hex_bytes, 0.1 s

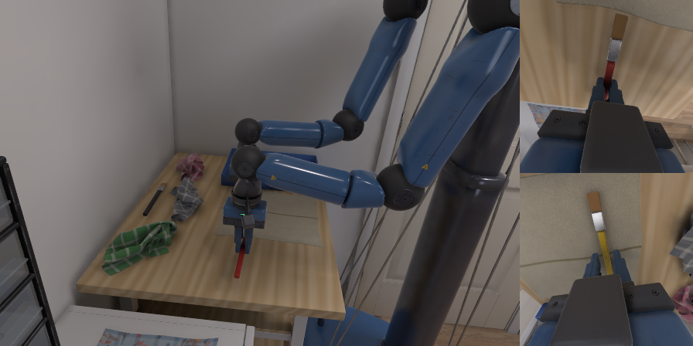R -13 542 907, 0 100 1, -100 0 9, 26. L -7 530 669, -1 100 0, 100 1 -10, 12. Base. Camera 583, 3 44 90, 100 -6 0

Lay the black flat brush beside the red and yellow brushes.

7E18257A5800800800B918347FB808800800800E81800800800
